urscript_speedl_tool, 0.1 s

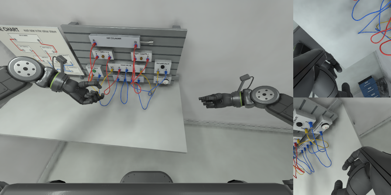R 238 393 304, -99 11 -1, 8 81 58, 14, tips 14 21 91, 14 58 92, 5 37 62, -8 34 56, -18 33 50. L -157 303 269, 100 3 4, 2 -100 7, 14, tips 14 -21 91, 14 -59 92, 5 -36 62, -8 -34 55, -18 -33 50. Base. Head 0 52. Camera 612, 0 78 62, 100 0 0

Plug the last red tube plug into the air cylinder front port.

speedl(in_tool([0.002, 0.005, -0.002, 0.00, 0.00, 0.00]), a=5) # right
rq_move(209) # right
set_thumb([0.000, 0.000, 0.000]) # right
set_index([0.000, 0.000, 0.000]) # right
set_middle([0.000, 0.000, 0.000]) # right
set_ring([0.000, 0.000, 0.000]) # right
set_little([0.000, 0.000, 0.000]) # right
speedl(in_tool([0.004, -0.001, 0.001, 0.00, 0.00, 0.00]), a=5) # left
rq_move(210) # left
set_thumb([0.000, 0.000, 0.000]) # left
set_index([0.000, 0.000, 0.000]) # left
set_middle([0.000, 0.000, 0.000]) # left
set_ring([0.000, 0.000, 0.000]) # left
set_little([0.000, 0.000, 0.000]) # left
set_base([0.000, 0.000, 0.00])
set_head([0.00, 0.00])
